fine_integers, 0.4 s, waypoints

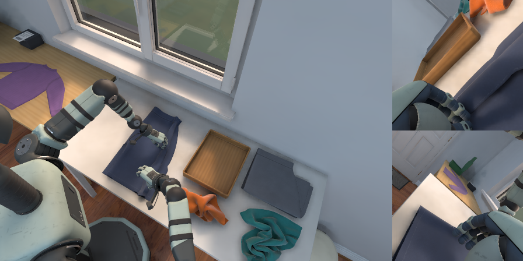R 360 47 135, -16 26 -95, -23 93 30, 52, tips 13 7 104, 18 72 106, 3 72 105, -11 72 102. L 514 242 18, 11 -7 -99, -77 63 -13, 0, tips 13 -34 103, 18 -46 105, 3 -47 105, -11 -46 102. Base. Camera 301 -372 1028, 34 49 -80, 87 -49 7
36015,4699,13517,3891,-29632,-4323,5243,1281,675,10439,1811,7176,10554,306,7180,10515,-1066,7209,10199,51354,24190,1813,-13101,27749,-1722,0,1275,-3393,10344,1763,-4560,10463,316,-4714,10507,-1061,-4579,10207,0,0,0

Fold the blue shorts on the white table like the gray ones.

36026,4686,13515,3891,-29630,-4330,5281,1285,657,10438,1807,7138,10553,311,7143,10518,-1061,7171,10199,52530,20204,1827,-13101,27743,-1720,0,1372,-4085,10136,1763,-4160,10363,315,-4451,10322,-1056,-4298,10193,3,12,0
